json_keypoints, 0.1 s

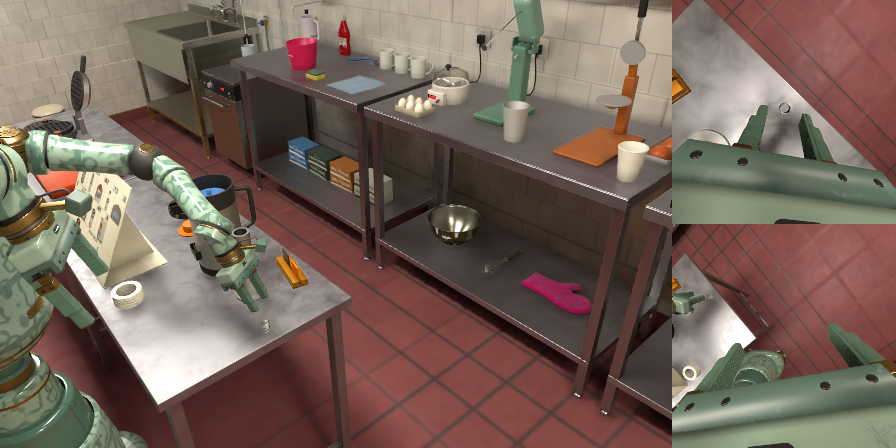R 513 -318 458, 32 9 -94, 24 -97 -1, 110. L 632 107 89, 38 -12 -92, -31 -95 -1, 42. Base. Camera 927 -918 925, -8 85 -52, 100 5 -6
{"right": {"points": [474.4, -328.7, 571.6, 497.4, -254.5, 459.4, 528.3, -380.8, 457.5]}, "left": {"points": [586.3, 120.4, 199.5, 622.4, 77.2, 89.1, 641.7, 136.0, 89.7]}, "base": [0.0, 0.0, 0.000]}

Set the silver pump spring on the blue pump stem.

{"right": {"points": [474.4, -328.6, 571.5, 497.4, -254.4, 459.4, 528.3, -380.6, 457.5]}, "left": {"points": [586.6, 118.3, 190.9, 622.8, 75.1, 80.5, 642.1, 133.9, 81.2]}, "base": [0.2, 0.0, 0.000]}
